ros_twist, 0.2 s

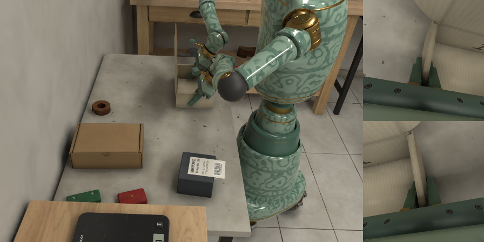R 415 -79 23, 53 3 -85, 7 -100 0, 16. L 412 145 33, 55 3 -83, 5 -100 0, 9. Base. Camera 475 1361 911, -2 -78 -63, -100 -1 5

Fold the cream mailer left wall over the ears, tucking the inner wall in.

right_twist: {linear: {x: 0.000, y: 0.000, z: 0.000}, angular: {x: 0.00, y: 0.00, z: 0.00}}
right_gripper: {position: 0.016}
left_twist: {linear: {x: 0.005, y: 0.007, z: -0.025}, angular: {x: 0.02, y: -0.02, z: 0.00}}
left_gripper: {position: 0.006}
cmd_vel: {linear: {x: 0.000, y: 0.000}, angular: {z: 0.00}}
